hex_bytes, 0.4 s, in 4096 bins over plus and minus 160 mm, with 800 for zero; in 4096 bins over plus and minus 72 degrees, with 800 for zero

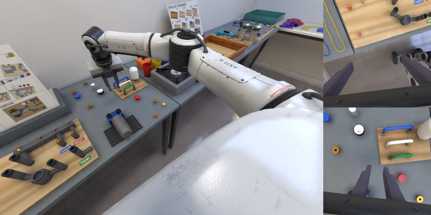R -253 390 482, -13 96 24, 88 0 48, 32. L -502 243 -102, 0 100 0, 83 0 56, 128. Base. Head -34 49. Camera 513, 0 76 65, 100 0 0

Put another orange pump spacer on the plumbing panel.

7FF7EF8058078007F2C0A7F07F38038008008000008008007E4800800
